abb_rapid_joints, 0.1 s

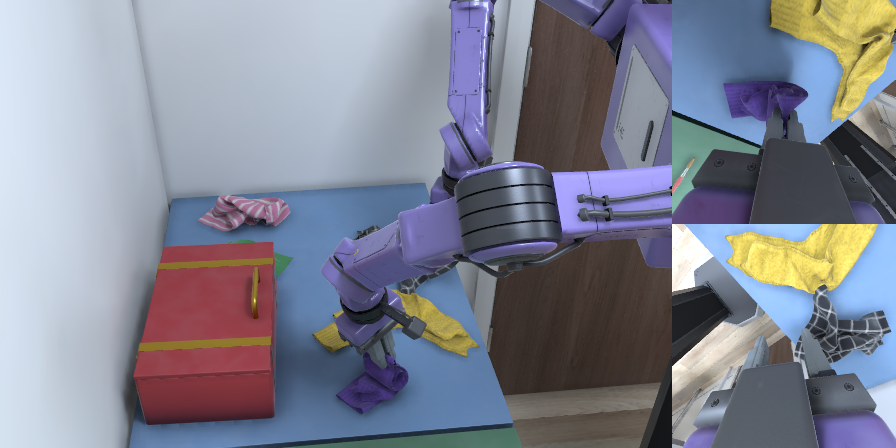R joints 121 18 36 125 -73 -46 28, 354 -106 119, 0 -1 -100, 96 -28 0, 48. L joints 101 24 41 89 -38 -53 8, 469 120 63, -19 -20 -96, -67 -68 28, 9. Torso joints 825. Base. Camera 435 950 890, 10 -82 -57, -99 -11 -2
T_ROB_R: MoveAbsJ [120.9,18.0,36.0,124.8,-72.7,-46.3,28.0], vmax, fine, tool0;
T_ROB_R: g_MoveTo 48.2;
T_ROB_L: MoveAbsJ [100.7,23.6,40.5,88.5,-38.3,-53.1,8.0], vmax, fine, tool0;
T_ROB_L: g_MoveTo 9.3;
Set_torso [825.3];
Set_base [0.0,0.0,0.0];

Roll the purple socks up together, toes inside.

T_ROB_R: MoveAbsJ [120.9,18.0,36.0,124.8,-72.6,-46.3,28.0], vmax, fine, tool0;
T_ROB_L: MoveAbsJ [98.7,25.6,42.5,85.7,-34.7,-56.4,4.7], vmax, fine, tool0;
T_ROB_L: g_MoveTo 6.3;
